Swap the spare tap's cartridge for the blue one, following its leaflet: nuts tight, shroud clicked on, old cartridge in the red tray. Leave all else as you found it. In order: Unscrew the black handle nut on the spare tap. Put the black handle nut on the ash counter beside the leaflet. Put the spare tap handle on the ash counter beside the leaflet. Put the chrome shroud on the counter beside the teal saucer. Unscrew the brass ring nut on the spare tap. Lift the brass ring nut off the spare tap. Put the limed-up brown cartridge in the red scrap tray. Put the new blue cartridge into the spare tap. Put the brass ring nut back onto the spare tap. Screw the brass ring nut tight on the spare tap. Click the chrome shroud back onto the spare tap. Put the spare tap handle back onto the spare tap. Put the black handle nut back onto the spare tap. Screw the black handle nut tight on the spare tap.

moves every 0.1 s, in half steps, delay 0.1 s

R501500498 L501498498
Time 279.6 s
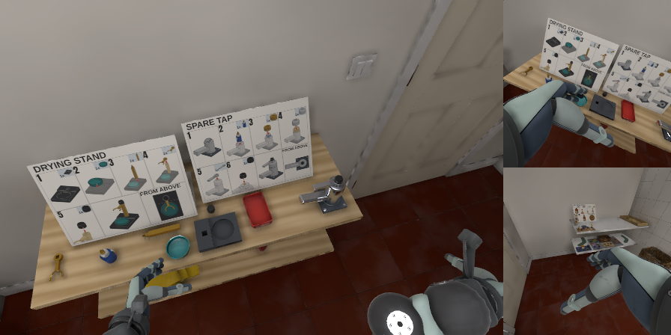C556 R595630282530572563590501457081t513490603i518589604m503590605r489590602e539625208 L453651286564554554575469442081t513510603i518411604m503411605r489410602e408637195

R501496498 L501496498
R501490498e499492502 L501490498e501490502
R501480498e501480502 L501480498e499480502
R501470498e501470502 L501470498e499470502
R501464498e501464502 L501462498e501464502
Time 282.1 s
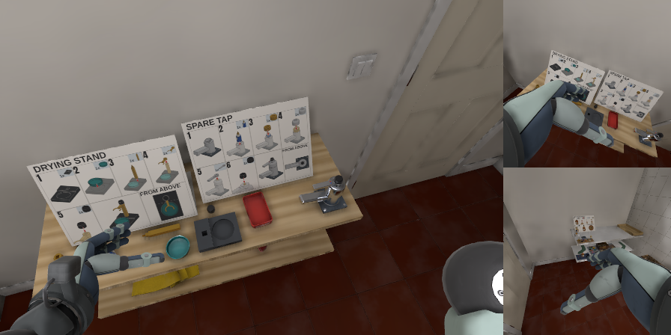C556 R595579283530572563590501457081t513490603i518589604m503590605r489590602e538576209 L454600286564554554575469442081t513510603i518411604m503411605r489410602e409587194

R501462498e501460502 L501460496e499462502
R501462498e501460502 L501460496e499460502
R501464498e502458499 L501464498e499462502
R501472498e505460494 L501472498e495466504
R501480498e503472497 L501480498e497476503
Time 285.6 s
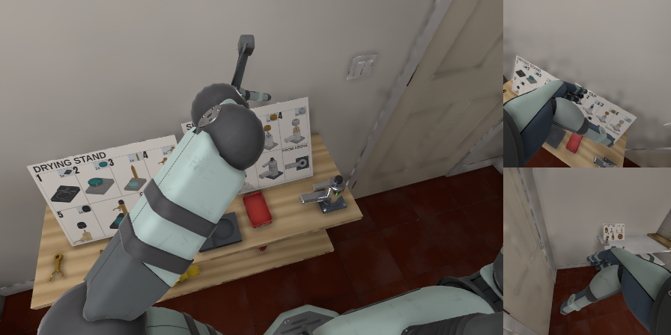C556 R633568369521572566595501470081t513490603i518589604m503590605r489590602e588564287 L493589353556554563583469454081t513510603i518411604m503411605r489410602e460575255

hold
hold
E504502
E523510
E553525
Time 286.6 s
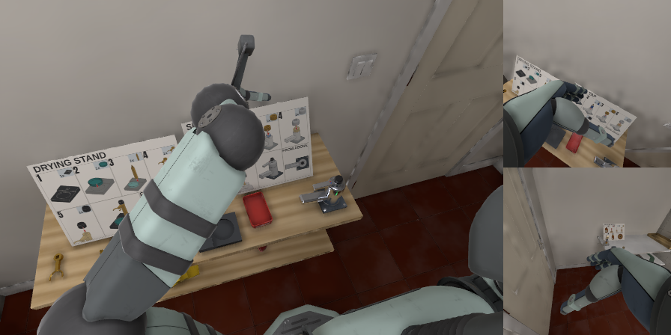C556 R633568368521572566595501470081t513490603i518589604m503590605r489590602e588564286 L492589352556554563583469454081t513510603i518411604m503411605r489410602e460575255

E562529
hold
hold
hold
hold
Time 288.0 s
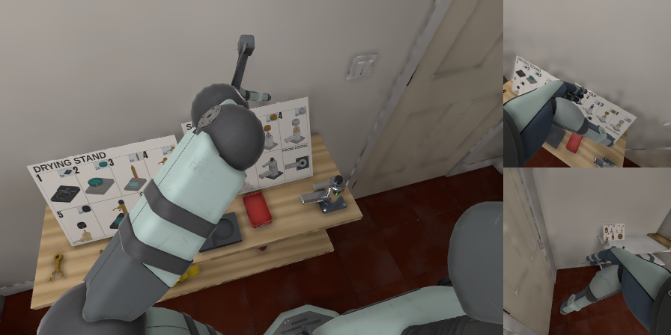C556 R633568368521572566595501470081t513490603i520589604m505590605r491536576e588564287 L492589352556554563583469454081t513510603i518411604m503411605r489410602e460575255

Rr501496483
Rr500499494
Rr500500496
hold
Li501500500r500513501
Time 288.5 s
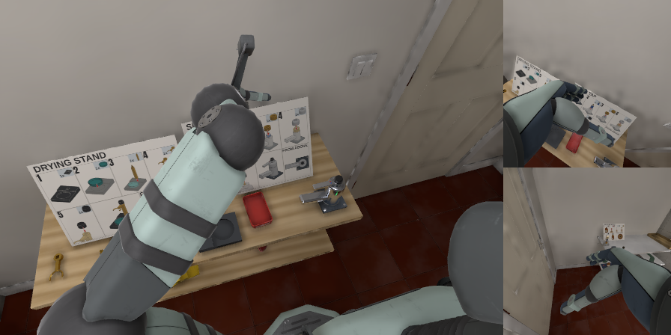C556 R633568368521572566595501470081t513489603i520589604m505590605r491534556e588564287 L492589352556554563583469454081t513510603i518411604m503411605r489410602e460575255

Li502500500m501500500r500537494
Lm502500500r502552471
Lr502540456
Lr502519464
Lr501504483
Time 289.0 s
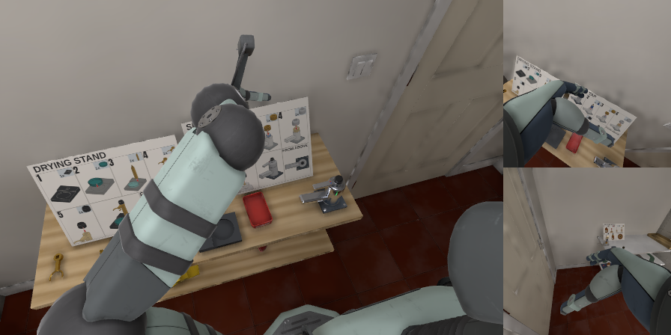C556 R633568368521572566595501470081t513489603i520589604m505590605r491534556e588564287 L492589352556554563583469454081t513510603i520411604m505411605r491466563e460575255

Lr500501494
L501500498t500499500i500504501m500501500r500499496
R501490498492498501500 L505518496502504501500t500496501i500507501m500504500r500499497
R497478498483494502500t500501500i500496501m500499500 L509540495502508504500t500493501i500510501m500508500
R474508500482492501500t500504501i500493501m500496500 L512568494504514505500t500490501i500510500m500510500
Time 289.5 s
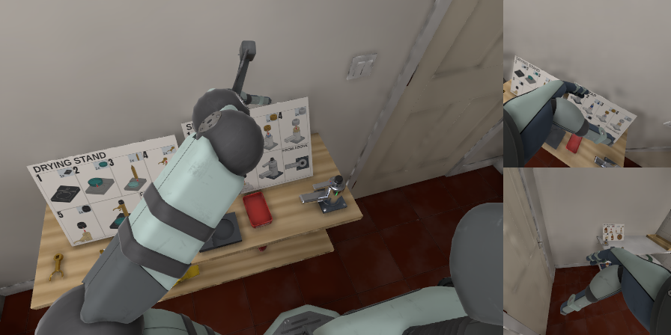C556 R632566368519576562596500472081t513490603i520588605m505589605r491534556e585566292 L493593352557555561582470451078t513507604i520419606m505415605r492466556e457577255

R453554502483492502500t500507501i500490501m500492500 L513592493504518508500t500489500i500510500m500511500
R442576496485492503500t500510501i500490500m500490500e485496468 L516602489505520509500t500489500i500504500m500511500
R442582493485492503500t500511500i500490500m500489500e486496469 L518602486508522509500t500496500i500504500m500505500
R444586494485492503500t500511500i500490500m500489500 L520602488507522511500t500496500m500504500
R446586498485494503500t500511500i500496500m500489500 L520604490505522509500t500491500i500504500m500503500r500500499
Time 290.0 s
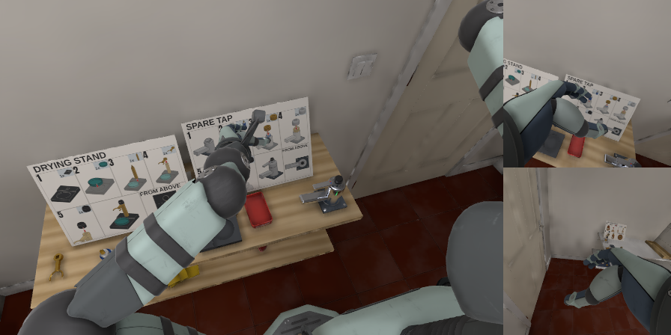C556 R617586368513585551598498479057t513504604i520572605m505575605r491534556e582565285 L498621349563557553573480435054t513495605i520428605m505427605r492466556e446589255

R446586501483494502500t500506500i500496500m500495500 L521602493505522509500t500499500i501500500m500501500r500501500
R445588503483492502500t500502500i500499500m500499500 L521604493505522509500t499500500i501500500m500501500r500501500
R444586500484492505500t500513499i500492499m500494499r500500498 L519602492505522509500t500502500r500500501e472560523
R444584497484494505500t500502500i500499500m500498500r500500499 L520602490505520509500
R445584495485494503500t500511499i500494500m500493499 L520602490505520509500
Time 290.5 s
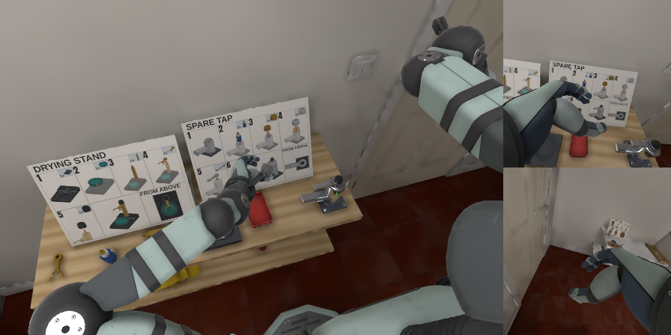C556 R601610368508592537599497485038t513516604i520565605m505566605r491534555e581566287 L503650347568560543559490420050t513492605i520429605m505429605r492466556e438603261

R446584498485492503500t500495500i500502500m500501500r500500501 L520604490505522509500i499500500r500500499
R447584499485492503500i500502500 L520604490505522509500
R447586499483494502500 L520600490507522508500
R444588500482494504500e485526552 L517586491507518508500
R444586500484494505500t500499500 L512562494505512506500
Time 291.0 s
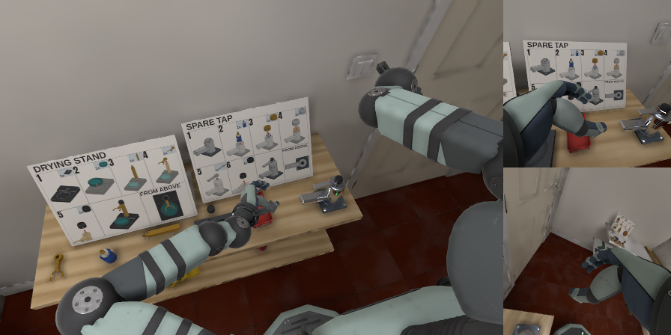C556 R585635367505597523600497492043t513511604i520567605m505567605r491534555e578570297 L508678345570563533544499410050t513492605i520429605m505429605r492466555e434621266

R447584499485494503500 L508532496502508504500
R447586497485492503500 L505510496
R444586497485492503500
R444584500485494503500
R446586501483494502500e465564551
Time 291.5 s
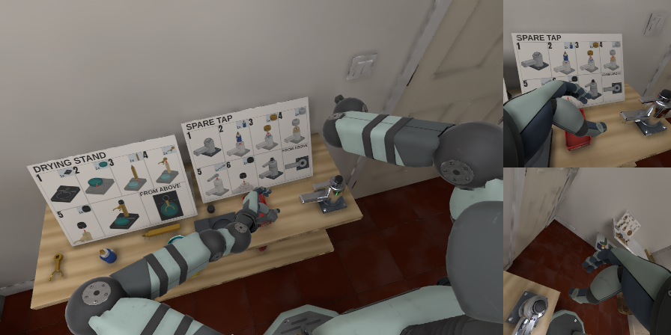C556 R569659367501600508600499499044t513511604i520567605m505567605r491534555e570581310 L508682345570564531540500409050t513492605i520429605m505429605r492466555e433624267

R452584500485494503500e471566551
R467574500490496503500
R487556497
R498530496
hold
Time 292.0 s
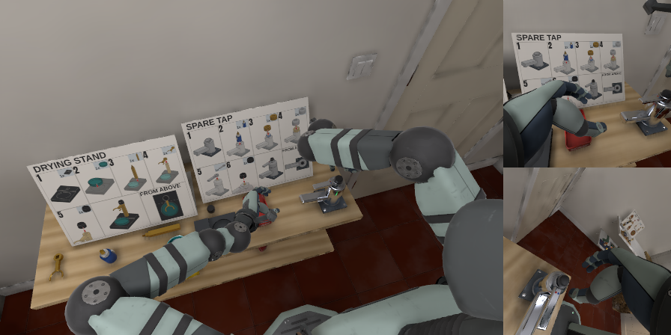C556 R561676366500600500600500502044t513511604i520567605m505567605r491534555e565593318 L508682345570564531540500409050t513492605i520429605m505429605r492466555e434624267

R504500498
R504498498500498500500
hold
hold
hold
hold
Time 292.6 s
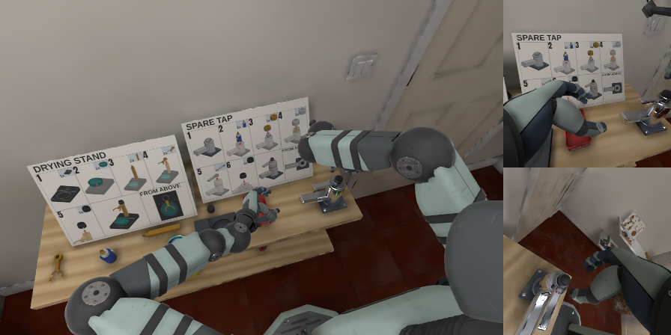C556 R561676366500600500600500503044t513511604i520567605m505567605r491534555e565593318 L508682345570564531540500409050t513492605i520429605m505429605r492466555e434624267

hold
R505500496 L507498498
R507498498
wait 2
R502500497 L502498497
Rt500501500i500499500
R504508498
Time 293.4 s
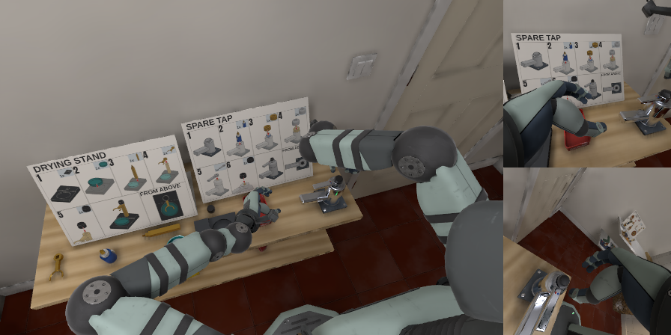C556 R562676366500600500600500503044t513511604i520567605m505567605r491534555e566593318 L509682345570564531540500409050t513492605i520429605m505429605r492466555e434624267

R503518500t500505500i500498500m500498500
R504530501t500502500
R505542504t500502500m500499500
R505546504t500507500i500496500m500497500r500500499
R504538501t500501500i500499500m500499500r501500500
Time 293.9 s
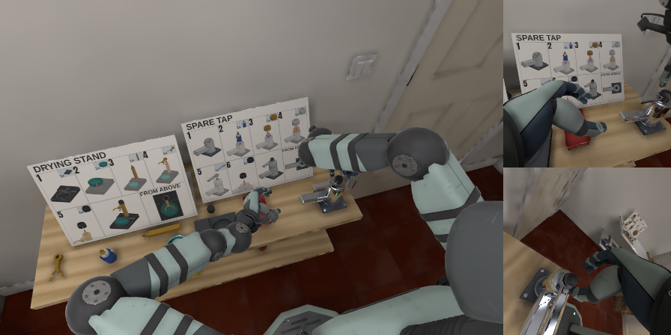C556 R562685367500600500600500503037t513515604i520565605m505565605r491534555e566598322 L509682345570564531540500409050t513492605i520429605m505429605r492466555e434624267

R503528500t500499500r500500501
R504518498r500500501
R504508498
hold
hold
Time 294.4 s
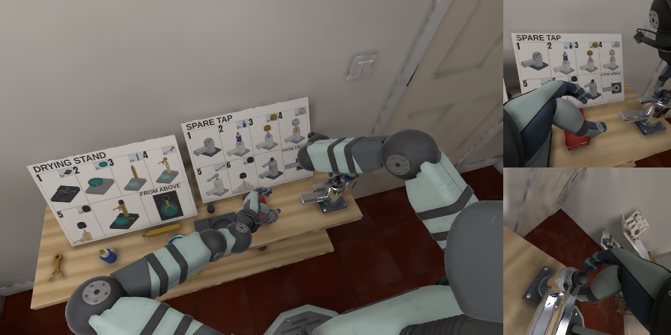C556 R562690367500600500600500503037t513514604i520564605m505565605r492534556e566600324 L509682345570564531540500409050t513492605i520429605m505429605r492466555e434624267

Rt500502500i500497500m500498500
Rt500506500i500494500m500495500
Rt500509500i500491500m500492500
Rt500511500i500492500m500490500
Rt500504500m500496500
Rt500499500i500495500m500496500
Rt500503499i500497499m500499500r500500499
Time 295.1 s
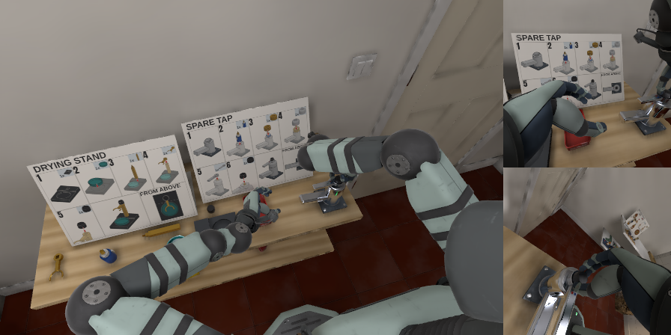C556 R562690367500600500600500503021t513521605i520554606m505555605r492534556e566600324 L509682345570564531540500409050t513492605i520429605m505429605r492466555e434624267

Rt501509498i499496499m500497499r500500498
Rt501515496i499494498m500495498r500500497
Rt501515496
R502500497500494500500t501515496i499492498m500494498r500500498
R502500497500470500500r500500498
R502498497500442500500t502514496r500500498
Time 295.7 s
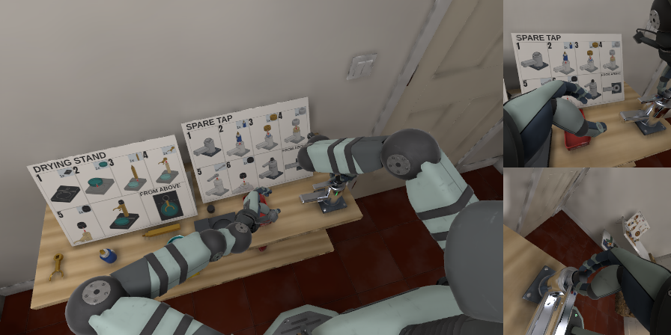C556 R562690367500600500599500513018t513524604i520555606m505554605r492534552e566599323 L509682345570564531540500409050t513492605i520429605m505429605r492466555e434624267

R502498497502418501500m500494498r500500498
R501498498502402501500
R500498497502396501500t500514496i499491497r500500498
R500498497502396501500
R500498497502398501500
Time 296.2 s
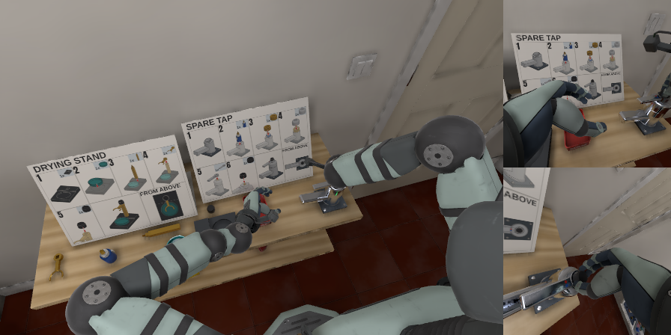C556 R562690367500600500552500585018t514524604i520555606m505554605r492534549e576585318 L509682345570564531540500409050t513492605i520429605m505429605r492466555e434624267

R500498497502398501500t500513496r500501498
R500496497502402501500
R500496497503406500500e593490517
R498496499503408500500
R500496500503410500500m500493497r500501499
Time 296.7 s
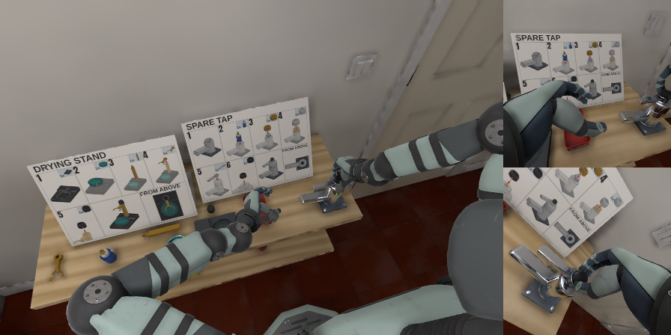C556 R562690367501600499463501593018t513524604i520554605m505555605r492535547e600581322 L509682345570564531540500409050t513492605i520429605m505429605r492466555e434624267

R500496500502406501500
R500496500502398501500
R498496499503396500500
R498496499503396500500
R498496499503396500500
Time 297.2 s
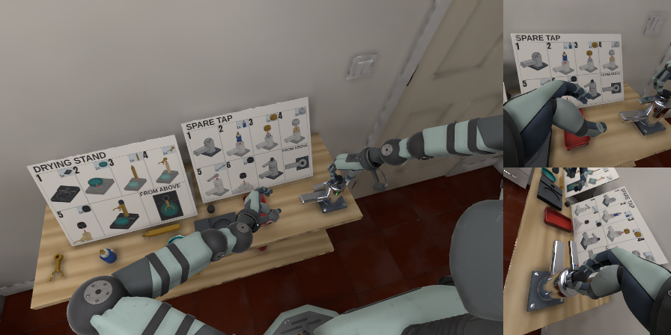C556 R562690367500600499403501524018t513524604i520554605m505554605r492536547e617589328 L509682345570565531540500409050t513492605i520429605m505429605r492466555e434624267

R500496497503394500500
R500496497503396500500
R500498497501396498500
R500498497501396498500
R500498497501396498500
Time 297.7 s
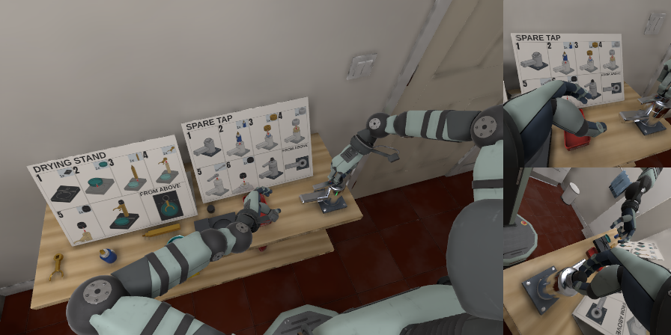C556 R562690367500600500427500431017t514524604i520554605m505554605r492536547e606600336 L509682345570564531540500409050t513492605i520429605m505429605r492466555e434624267

R501498496501398498500
R502498497501396498500
R502498497501396498500t499511497i499493498m500495498
R501498496501398498500
R502498494503398500500
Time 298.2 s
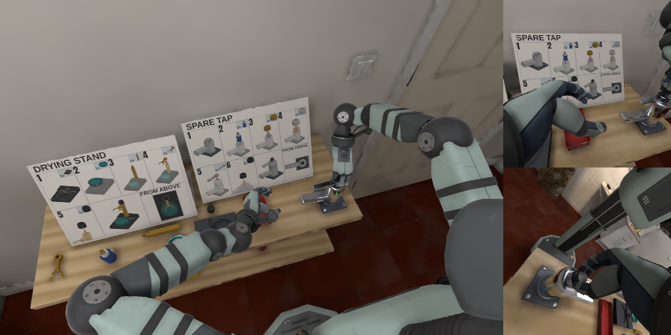C556 R562690368500600500517500401018t513524604i521554605m505554605r492536547e587611339 L509682345570564531540500409050t513492605i520429605m505429605r492466555e434624267

R504500495503398500500t499512497e412508472
R502498494501408498500
R502498494501428498500
R504500495500456500500t500515496i498493498m500495498
R504498495500482500500
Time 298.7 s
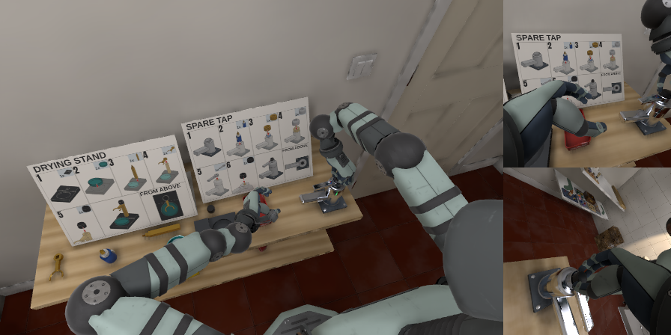C556 R562690368500600500580500439018t513523605i521554605m505554605r492536547e567612330 L509682345570564531540500409050t513492605i520429605m505429605r492466555e434624267

hold
R504500495500502500500
hold
hold
R504498495500504500500t499513496i499493498
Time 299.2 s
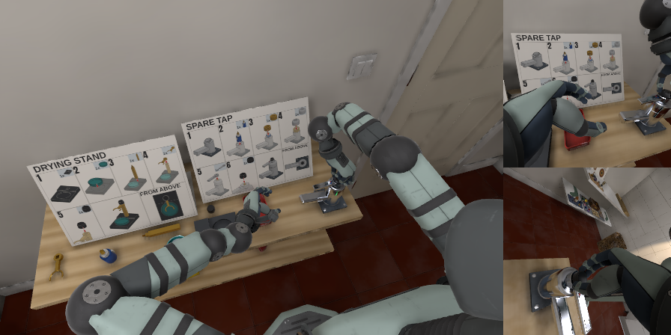C556 R562690368500600500581500441018t514524605i520554605m505554605r492536547e566613330 L509682345570564531540500409050t513492605i520429605m505429605r492466555e434624267

R504498495499512502500t500506498i499497499m500498499
R504500498500532503500t500499500i500501500m500501500
R504500498502556501500
R504500498500580500500
R504500501499596502500t501500500i500501500m500501500
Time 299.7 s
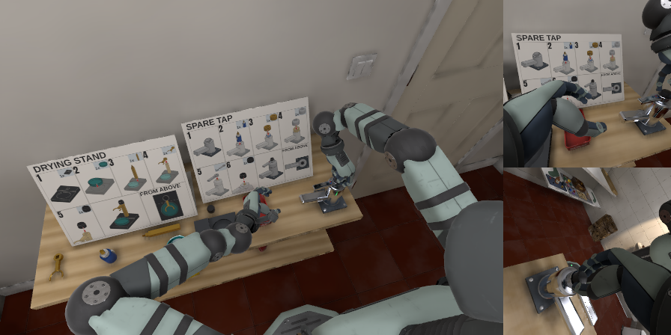C556 R562690368500600500550500413021t513522605i520555605m505556605r492536547e579611336 L509682344570564531540500409050t513492605i520429605m505429605r492466555e434624267

R504500501499602502500t501498500i500502500m500502500
R503498500499604502500t500495500i500506500m500505500r500499501
R501496498499604502500t499493500i500508500m500508500r500499504
R500496497499602502500i500506500m500507500r500499505
R501498496499604502500m500503500r500500505
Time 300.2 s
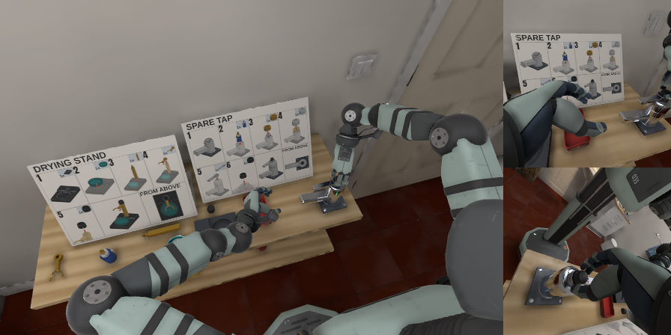C556 R562690368500600500456500410035t513516605i520563606m505564605r492535550e600605339 L509682345570564531540500409050t513492605i520429605m505429605r492466555e434624267

R501498496499604502500t500499500r500499505
R501498498499602502500m500499500
R501498498500602503500 L501498498
R500498497500604500500r500500501e549460470
R498496499500604500500
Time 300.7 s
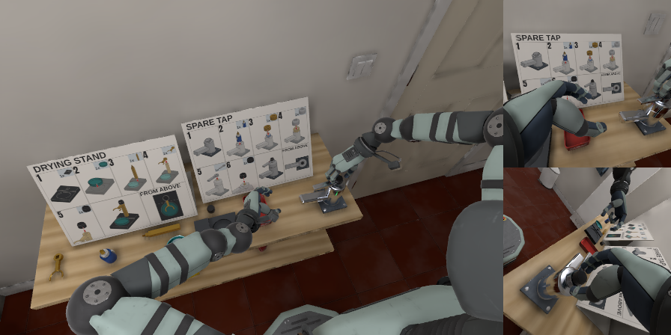C556 R562690368501600499401501488036t513515605i520564606m505564605r492534555e615593331 L509682345570564531540500409050t513492605i520429605m505429605r492466555e434624267

R498496499499604502500
R500498497499602502500
R500498497500604500500
R498498499500602500500
R498498499500598503500e424478487
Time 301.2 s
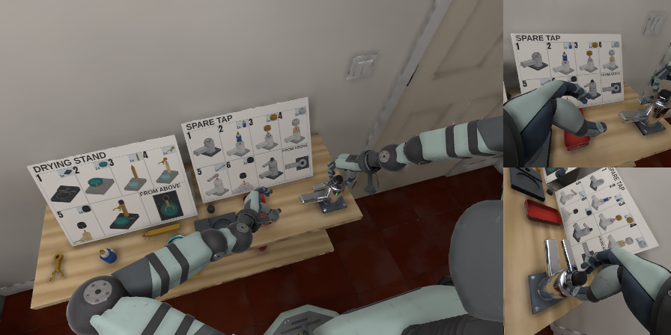C556 R563690367501600499435501576036t513515605i520564606m505564605r492534555e611583324 L509682345570564531540500409050t513492605i520429605m505429605r492466555e434624267

R498500499499592502500t500501500i500499500m500499500
R498500499500592500500e397496489
R498500499500596500500
R498500499497600500500
R501500498497604500500i500499500
